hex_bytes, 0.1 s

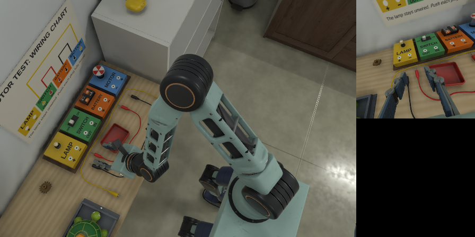R -211 1059 264, -67 68 30, 41 0 91, 53. Base. Camera 1140, 5 93 36, 100 -5 0

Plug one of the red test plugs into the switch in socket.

7FE800810800800800A90800800800
